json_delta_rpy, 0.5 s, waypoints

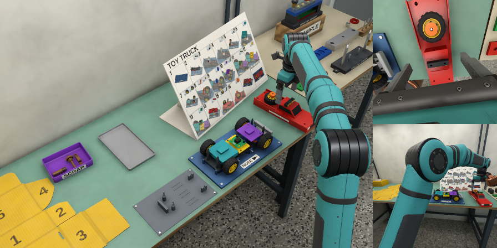R 786 -400 103, -2 -1 -100, 34 -94 0, 106. Camera -89 504 1098, 64 -33 -70, -47 -88 -1

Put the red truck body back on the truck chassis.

{"arm": {"position": {"x": 0.9, "y": -4.0, "z": -87.1}, "rotation": {"roll": -0.1, "pitch": 0.1, "yaw": -2.9}}}
